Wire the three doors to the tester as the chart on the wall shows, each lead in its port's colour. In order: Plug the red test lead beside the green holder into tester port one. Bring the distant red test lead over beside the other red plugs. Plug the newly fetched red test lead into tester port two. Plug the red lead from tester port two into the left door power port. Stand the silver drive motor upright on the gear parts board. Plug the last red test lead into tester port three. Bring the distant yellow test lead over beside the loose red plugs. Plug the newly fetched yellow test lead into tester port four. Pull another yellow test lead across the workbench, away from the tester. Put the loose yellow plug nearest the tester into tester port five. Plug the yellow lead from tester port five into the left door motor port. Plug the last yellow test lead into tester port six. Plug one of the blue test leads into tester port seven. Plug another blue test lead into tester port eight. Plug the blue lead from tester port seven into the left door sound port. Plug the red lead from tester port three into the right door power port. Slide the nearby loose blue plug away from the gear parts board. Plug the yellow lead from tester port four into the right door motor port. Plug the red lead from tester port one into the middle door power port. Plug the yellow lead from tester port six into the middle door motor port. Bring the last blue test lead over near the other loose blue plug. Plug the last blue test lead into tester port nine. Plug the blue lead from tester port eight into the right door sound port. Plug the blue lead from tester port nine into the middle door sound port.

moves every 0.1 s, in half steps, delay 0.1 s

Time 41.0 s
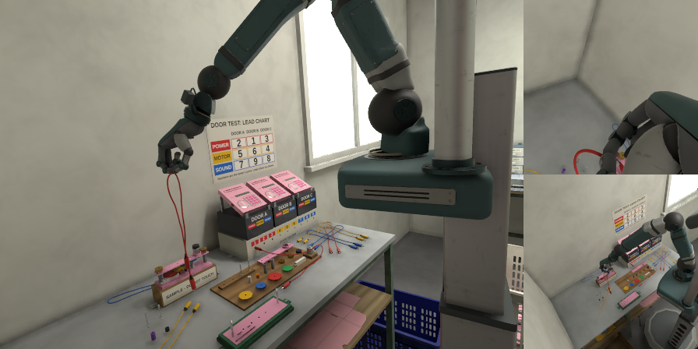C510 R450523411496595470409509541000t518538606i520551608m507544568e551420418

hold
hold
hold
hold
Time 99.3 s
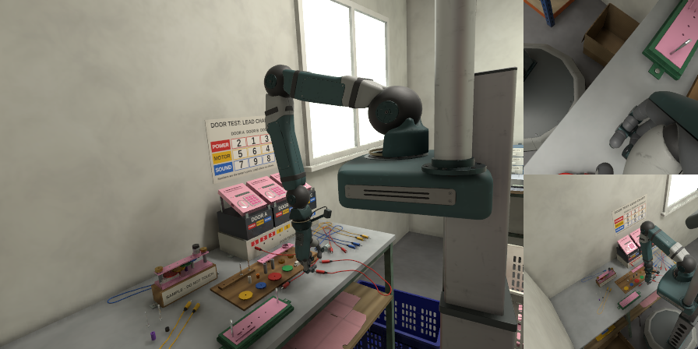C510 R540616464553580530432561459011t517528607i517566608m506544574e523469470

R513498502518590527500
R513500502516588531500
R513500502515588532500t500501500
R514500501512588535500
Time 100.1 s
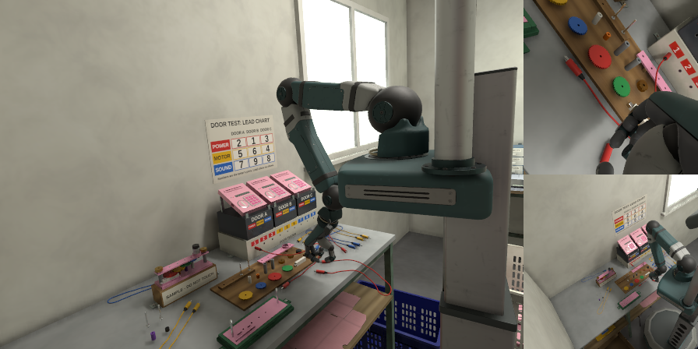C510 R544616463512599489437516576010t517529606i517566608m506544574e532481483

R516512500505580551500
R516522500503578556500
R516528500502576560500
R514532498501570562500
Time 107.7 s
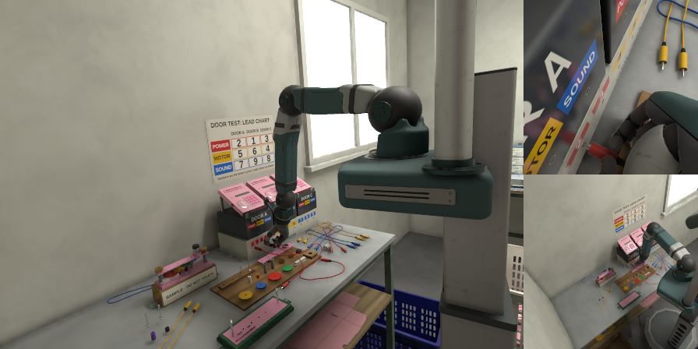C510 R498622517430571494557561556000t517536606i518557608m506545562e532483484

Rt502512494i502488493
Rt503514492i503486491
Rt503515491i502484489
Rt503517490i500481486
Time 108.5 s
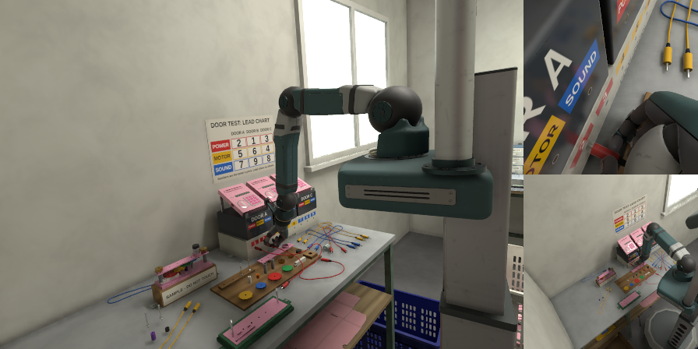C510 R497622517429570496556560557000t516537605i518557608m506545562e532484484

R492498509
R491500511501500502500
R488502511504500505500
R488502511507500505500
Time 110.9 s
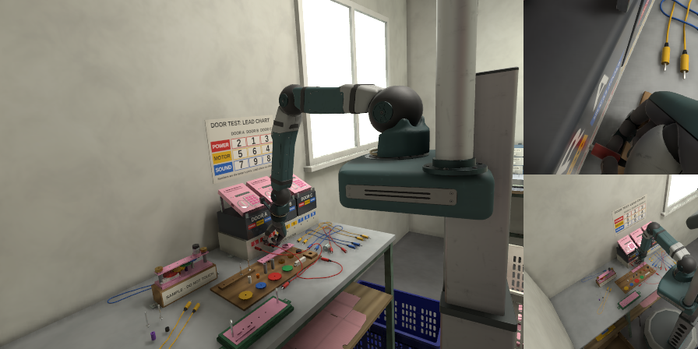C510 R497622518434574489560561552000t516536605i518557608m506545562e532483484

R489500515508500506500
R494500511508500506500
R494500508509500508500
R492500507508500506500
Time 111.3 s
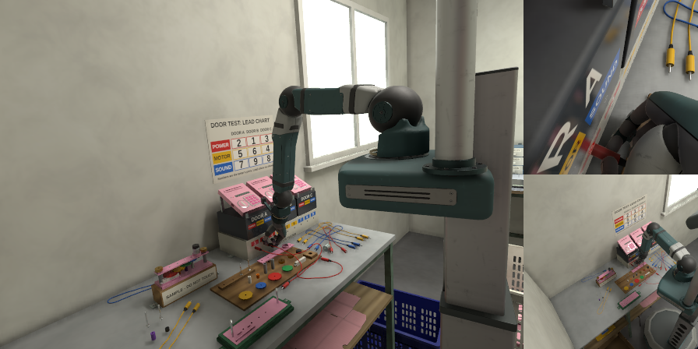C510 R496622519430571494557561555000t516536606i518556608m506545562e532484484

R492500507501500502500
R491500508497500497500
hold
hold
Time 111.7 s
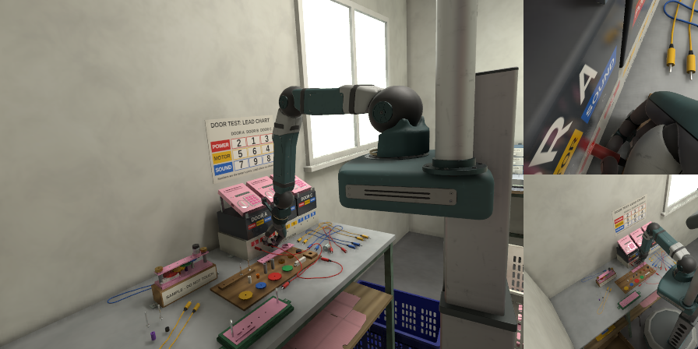C510 R496622519431572493557561555000t516536605i519556608m506545562e532484484

R497500505500500500500t505515492i503485490
R498500501t502505498i501494497
Rt500499500i500501500
Rt499497500i499503500
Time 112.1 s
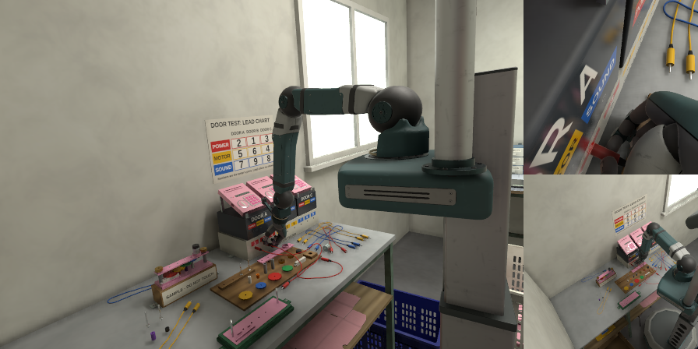C510 R496622519431572493557561555001t516536606i518557608m506545562e532483484

Rt499495501i499505500
Rt501492502i499508499m500499505
Rm500498507
Rt502498500i500503500m500499508
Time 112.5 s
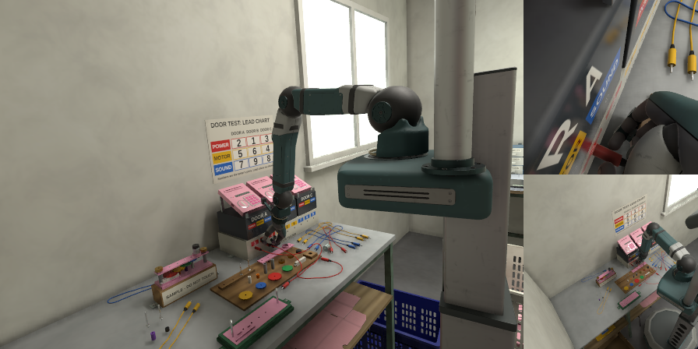C510 R496622519431572493557561555012t516528607i518565607m506544566e532484484

R507494499500502500500i500501500m500500506
R519484497500504500500m500500505
R530476492500506500500
R538470486
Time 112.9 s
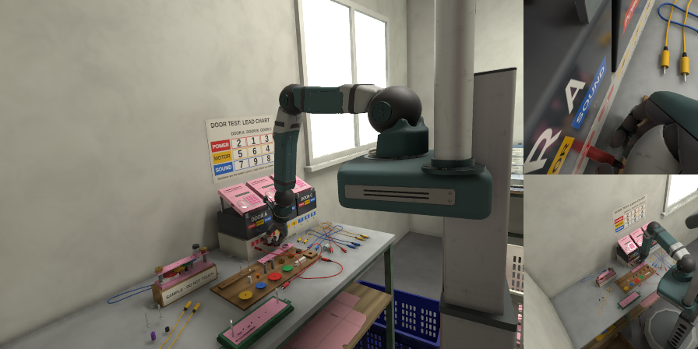C510 R500619518430572495559561553011t517528606i518566607m506543574e533480485

R543470479500504500500
R543470476
R543464470504494499500
R548450464513482497500
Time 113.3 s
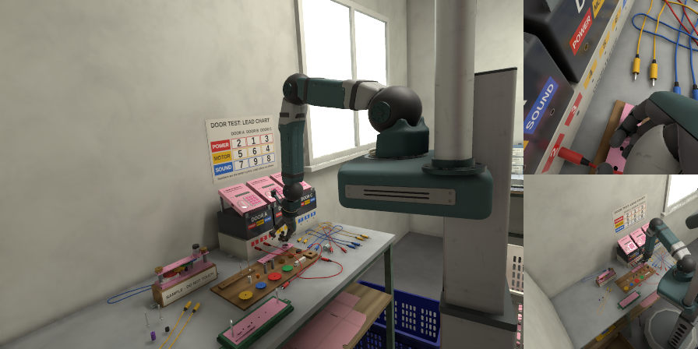C510 R510611512431572495558559556011t518528606i518566607m506543574e537472484

R563448450523466493500
R581458435535450488500
R593474421544440483500
R598492417548438476500
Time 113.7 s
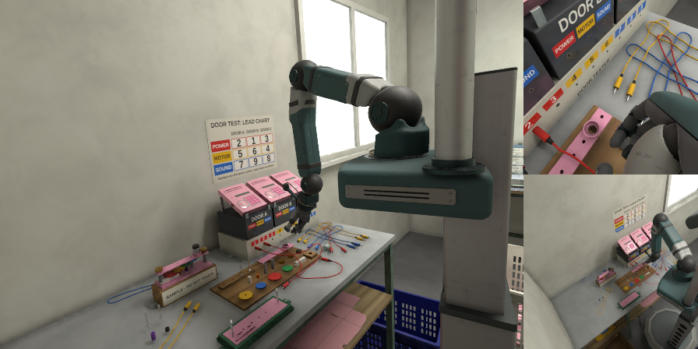C510 R525604500439579492540540582011t518528606i518566607m506543574e544465485

R595514420549444474500
R584540426544454472500
R568550441537466476500
R545544461524478482500
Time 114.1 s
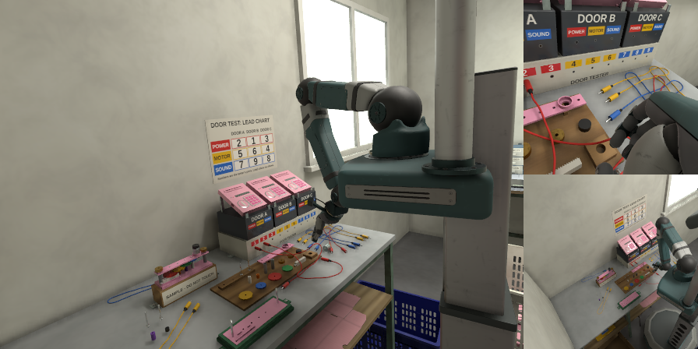C510 R543610486457590501513506599011t518528606i518566607m506543574e549484494

R523528477513488491500
R508514491
hold
hold
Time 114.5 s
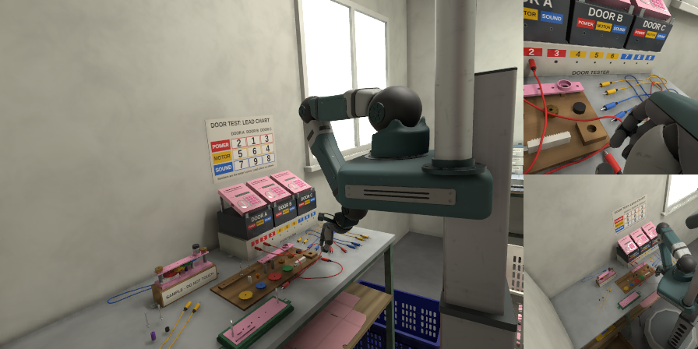C510 R546614483461592504508499600011t518528606i518566607m506543574e550492496

hold
R508510501501508504500t500501500i500499500
R515524502502516511500t500504499i500496499m500500498
R524540503504528520500t500501500i500499500m499500500
R531548505505536527500m500500501
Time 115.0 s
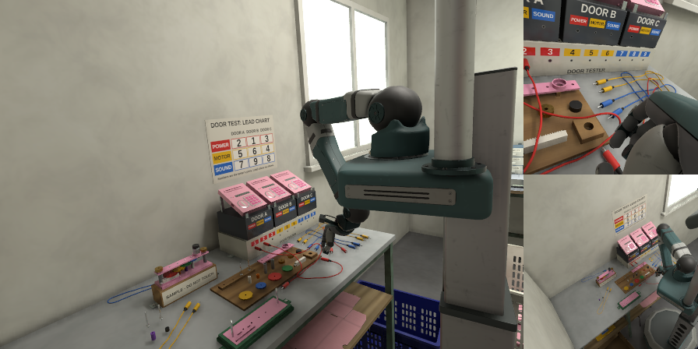C510 R548617484456589508516499599008t518530606i518564607m506543573e553501497

R530544503505532524500
R523532502504522517500t500499500
R513516499505510509500
R506506500503504503500
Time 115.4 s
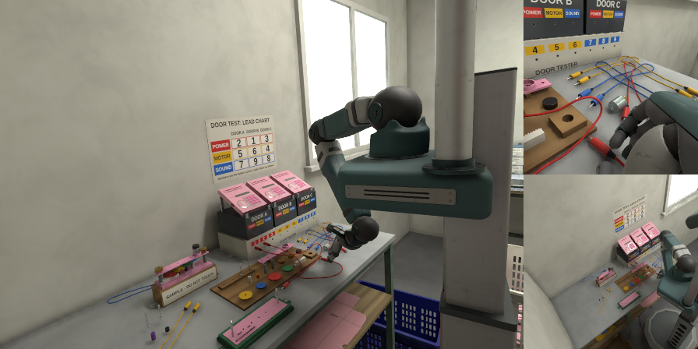C510 R553625485446581521535500594010t517530606i518565607m506543574e558515498

R501500502
hold
hold
R496504511
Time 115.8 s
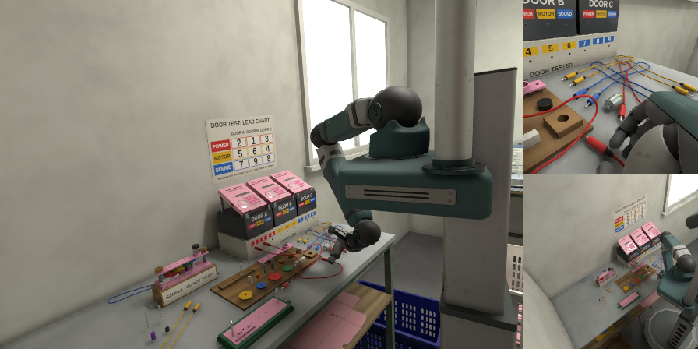C510 R553625485445581522536499593010t517529606i518565607m506543574e558515498

R494508524
R492512533
R492518536
R495524528
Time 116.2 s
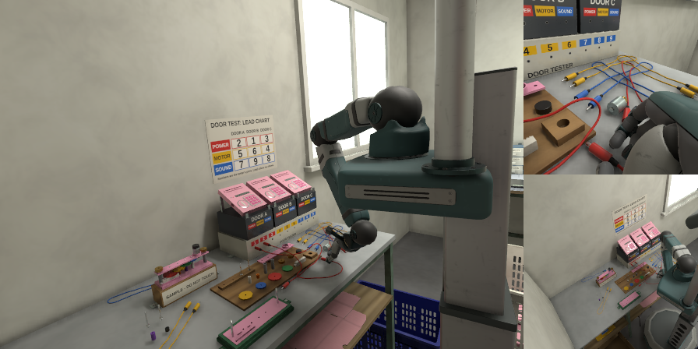C510 R551628492445581522536499593010t517529606i518565607m506543574e559513498

R498526513
R500518503
R501510502
R503506500
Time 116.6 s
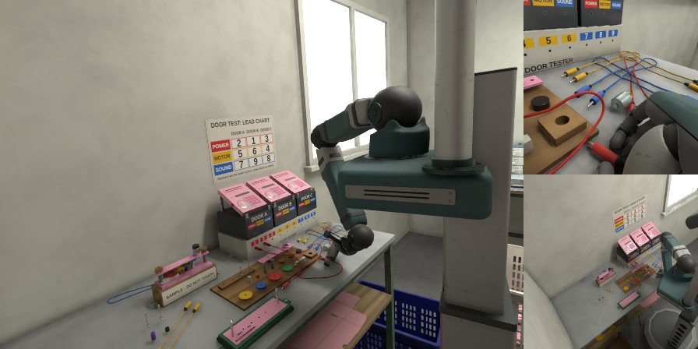C510 R551632493445581522536499593010t518529606i518565607m506543574e559516498

hold
hold
R500502500t499505501i500496501
R499502498t499505500
R496502498i500495500
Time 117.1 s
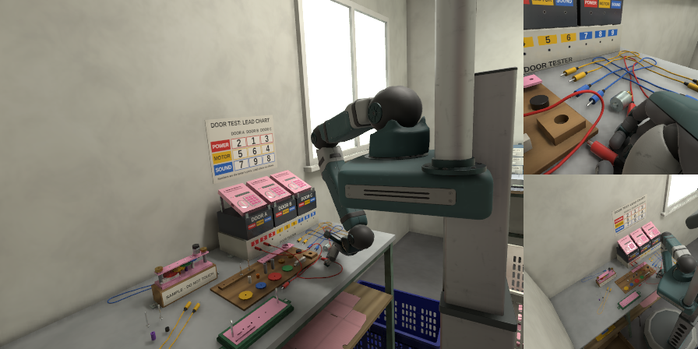C510 R551632493445581522536499593005t518533606i518561608m506543574e559516498

Ri500495500
R496502498i501495500
R496502498500498500500t500497500i500499500
Rt500500499i500499498m500500499
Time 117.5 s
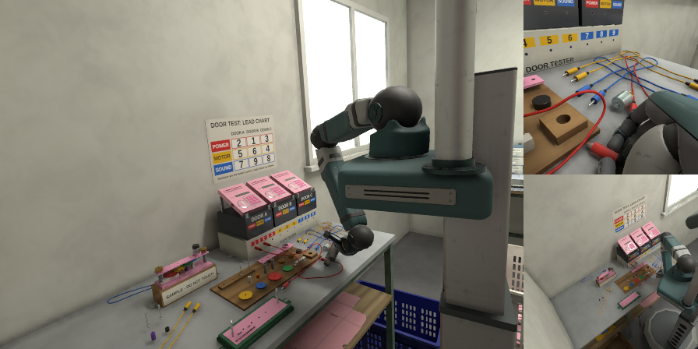C510 R550632493445581522536499593002t518533606i518558608m506543574e558516498

Rt500502499i500497498m500500497
Rt501504498
Rt500504499i501496499m500500497
Rm500500497
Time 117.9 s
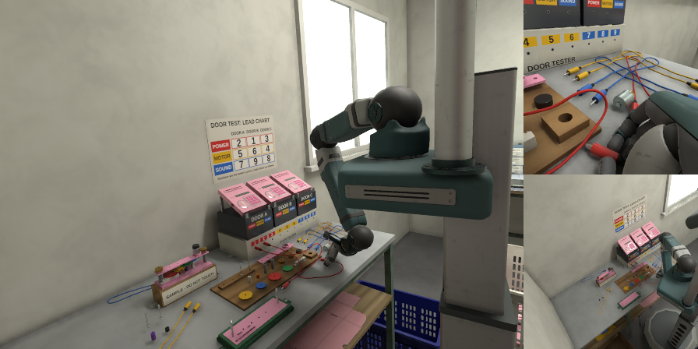C510 R550632492445581521535499594001t518534605i519557607m507543571e558516497

Rt500501501i500498500m500500497
Rt500502500m500500497
R500502500t501505498i501495497m500500497
R502500499t501510496i502491495
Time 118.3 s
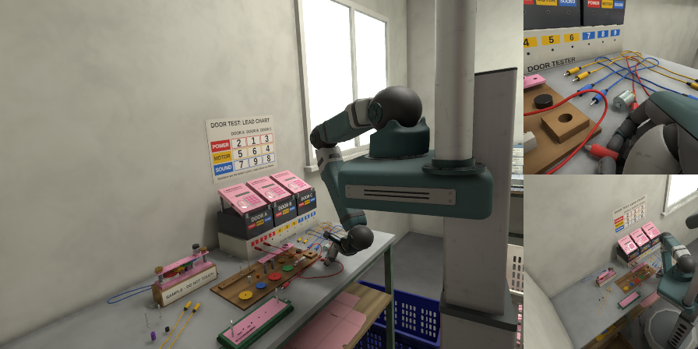C510 R550632492445581522535499594000t518535605i519557607m507543567e558516497

R507492496500502500500t502513493i503487492m500501498
R513482494500504500500t501512494i502488493m500501498
R513468494500504500500t502507497i502492496m500500497
R507458496t501507497m500501497
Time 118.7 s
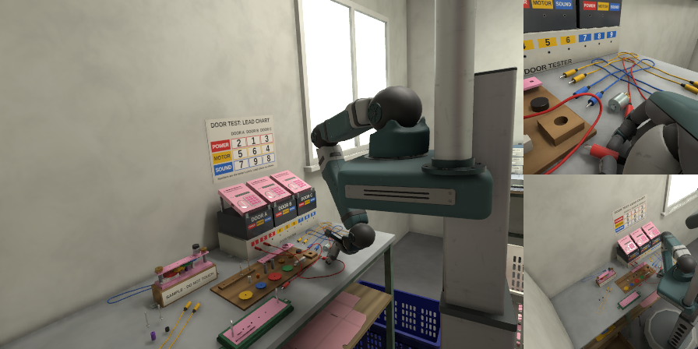C510 R553627491446581523537499593000t518536605i520557608m507544564e560514498

R504452499498502501500
R502450499496502501500
R497444500483504502500t502509496i501490495
R494436502467506499500
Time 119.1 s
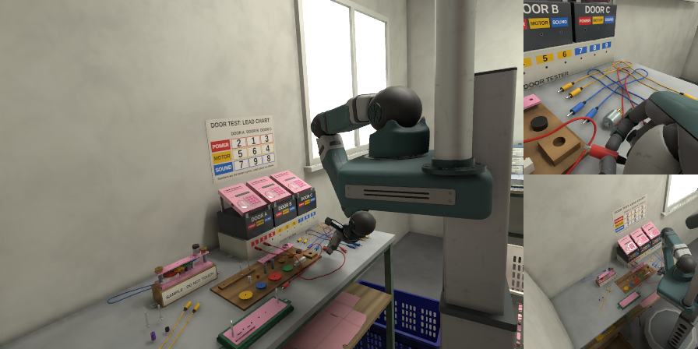C510 R553616491446582517540507592000t518536606i520557608m507545562e560501500

R491420502449510496500t502510495i501489494
R489408499437512494500t502511495
R487398498435516493500t502513493i501487492
R486394499440516492500t502515492i502485491
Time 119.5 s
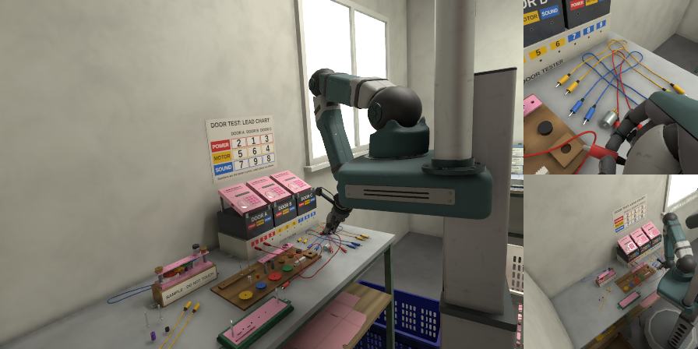C510 R550597490449585487549541577000t518536606i520556608m507545562e560460490

R478398506458514494500t503517490i503483488
R466404516477514498500t503519489i502482487
R451412526494512505500t504520487i504481486
R440418534505510509500t504520488
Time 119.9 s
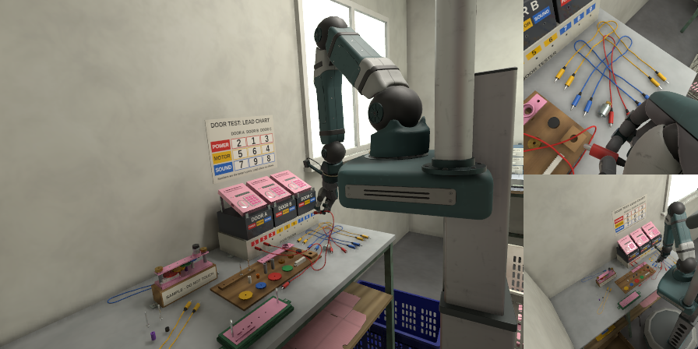C510 R543577494446582481556551566000t518536606i519556608m507545562e563435470

R437424537512510514500t504519489i504483488
R437432537517512517500t503515492i503486491m500500499
R434472537525512523500t502511494i502489493
R429522538532512531500t502510495i502490494
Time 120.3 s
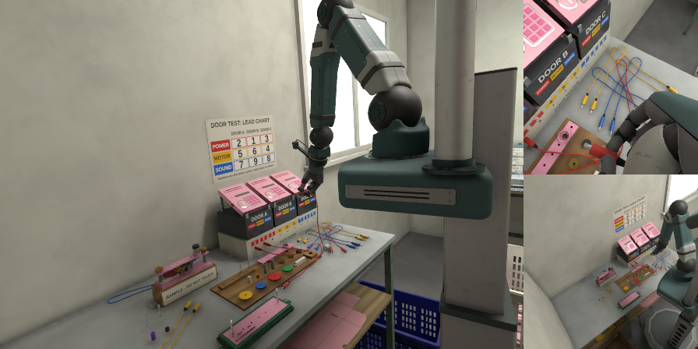C510 R530567502434575498554549569000t518536606i518556608m507545562e561429460

R428558539528512532500t503512494i503488493
R431570536516512528500t503514492i503486491m500500501
R437570528504512520500t503516491i504485490
R445564519493510514500t503518489i504483488
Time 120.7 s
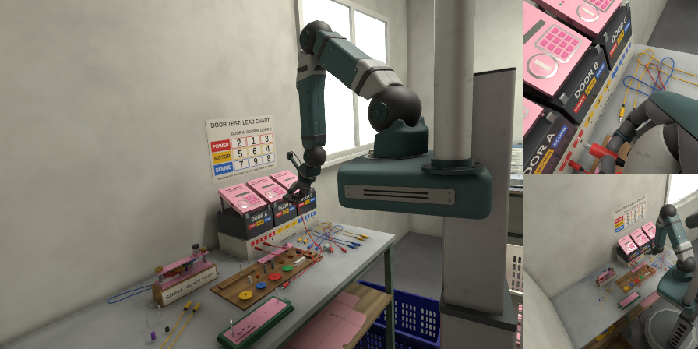C510 R517579509423564510551551569000t518536606i518556608m507545562e548445474

R458546507492506507500t503520488i504481486
R472530492494502505500
R470530478493500504500t503519489i504482487
R461536468491500505500t502515492i503485490m500500499
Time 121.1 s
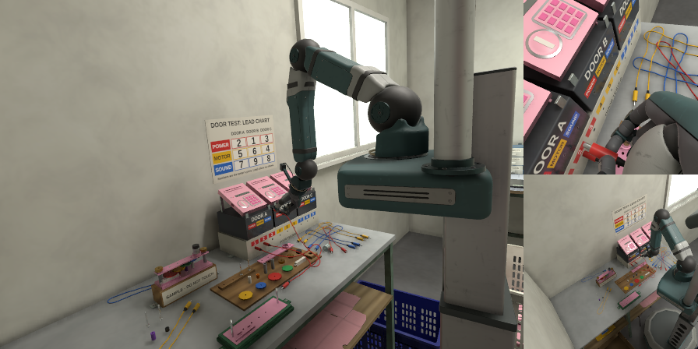C510 R509587508421561509551557565000t518536606i519556608m507545562e541453476

R460534469493500504500t502510495i502489493
R468528475494498502500t502508496i502491494
R469528474491498502500
R462532469491500502500m500500501
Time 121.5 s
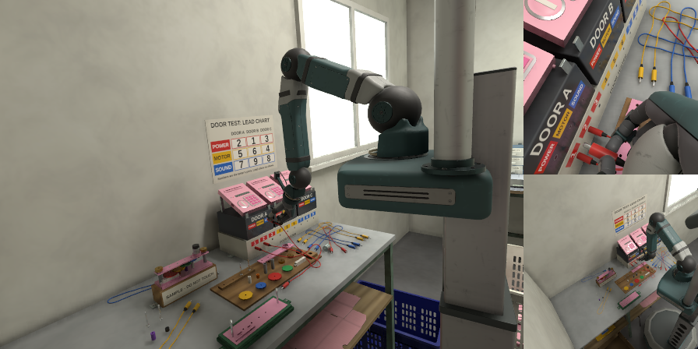C510 R500595501419559504549562561000t519536606i519556608m507545562e534459475

R461532470491500502500
R468528475493500501500
R468526485494500502500
R468528496496500501500
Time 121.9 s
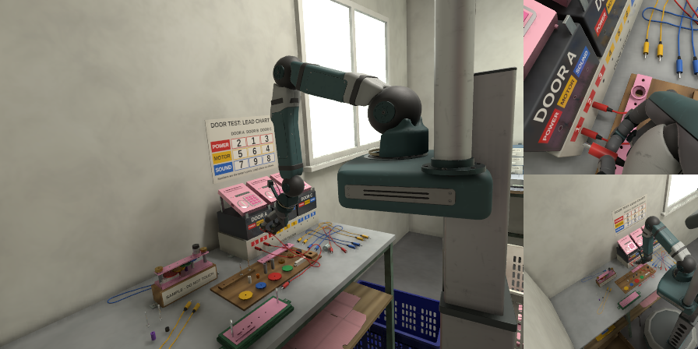C510 R493601497418558501548566558000t519536606i519556608m507545563e528464473

R467526510
R473522518
R483512514
hold
